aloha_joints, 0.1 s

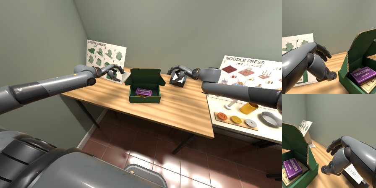R joints 89 54 -109 83 36 20 95, 686 -13 963, -4 64 -76, 80 47 36, 48, tips 17 14 124, 26 79 125, 6 79 124, -13 40 67. L joints -4 91 -9 118 84 -11 35, 585 322 966, 32 -55 -77, -93 -3 -37, 48, tips 17 -15 124, 26 -79 124, 6 -79 125, -13 -41 67. Torso joints 598. Head 18 47. Camera 126 25 1353, 65 21 -73, 31 -95 0
[-0.076, 1.593, -0.153, 2.066, 1.470, -0.194, 0.619, 0.50, 0.017, -0.015, 0.124, 0.026, -0.079, 0.124, 0.006, -0.079, 0.125, -0.013, -0.041, 0.067, 1.546, 0.946, -1.905, 1.456, 0.629, 0.344, 1.662, 0.50, 0.017, 0.014, 0.124, 0.026, 0.079, 0.125, 0.006, 0.079, 0.124, -0.013, 0.040, 0.067, 0.598, 0.312, 0.820]

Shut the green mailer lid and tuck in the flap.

[-0.084, 1.597, -0.147, 2.070, 1.465, -0.192, 0.626, 0.50, 0.017, -0.014, 0.124, 0.026, -0.079, 0.124, 0.006, -0.079, 0.125, -0.013, -0.040, 0.067, 1.546, 0.947, -1.904, 1.456, 0.629, 0.344, 1.662, 0.50, 0.017, 0.014, 0.124, 0.026, 0.079, 0.125, 0.006, 0.079, 0.124, -0.013, 0.040, 0.067, 0.598, 0.312, 0.820]
